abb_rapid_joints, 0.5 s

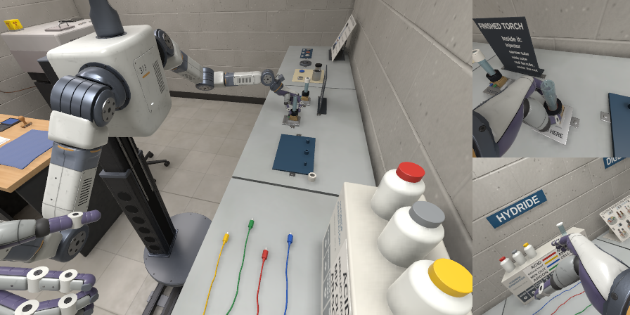R joints -20 28 96 129 91 -81 47, 262 -539 1272, 82 45 -35, 54 -82 21, 96, tips 15 -12 123, 21 106 124, 4 106 125, -13 107 122, -28 104 102. L joints 20 46 -13 77 54 -46 35, 635 426 915, 23 -45 -87, -89 -45 0, 34, tips 15 -21 124, 24 -70 125, 6 -72 125, -10 -43 56, -22 -42 51. Torso joints 798. Base. Camera 464 -655 1513, -11 75 -65, 99 9 -6
T_ROB_R: MoveAbsJ [-19.7,28.3,95.6,128.6,90.7,-81.3,46.6], vmax, fine, tool0;
T_ROB_R: g_MoveTo 96.0;
T_ROB_R: Set_thumb [14.9,-12.0,123.1];
T_ROB_R: Set_index [21.1,105.6,124.2];
T_ROB_R: Set_middle [3.9,106.3,125.3];
T_ROB_R: Set_ring [-12.5,106.7,121.6];
T_ROB_R: Set_little [-28.1,104.4,102.2];
T_ROB_L: MoveAbsJ [20.3,45.6,-13.5,77.5,53.7,-45.9,34.6], vmax, fine, tool0;
T_ROB_L: g_MoveTo 34.1;
T_ROB_L: Set_thumb [14.7,-21.5,124.3];
T_ROB_L: Set_index [23.9,-69.5,125.4];
T_ROB_L: Set_middle [6.4,-71.6,125.0];
T_ROB_L: Set_ring [-10.1,-42.9,55.9];
T_ROB_L: Set_little [-22.1,-42.1,50.5];
Set_torso [798.5];
Set_base [0.0,0.0,0.0];

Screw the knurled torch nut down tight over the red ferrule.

T_ROB_R: MoveAbsJ [-19.7,28.3,95.7,128.7,90.8,-81.3,46.6], vmax, fine, tool0;
T_ROB_L: MoveAbsJ [28.5,45.3,-15.5,63.7,77.0,-52.5,-0.3], vmax, fine, tool0;
T_ROB_L: g_MoveTo 19.6;
T_ROB_L: Set_thumb [16.1,-50.2,115.4];
T_ROB_L: Set_index [21.9,-54.0,121.3];
T_ROB_L: Set_middle [5.9,-58.9,120.9];
T_ROB_L: Set_ring [-10.4,-42.2,56.2];
T_ROB_L: Set_little [-21.4,-41.2,50.9];
Set_base [0.0,0.1,0.0];
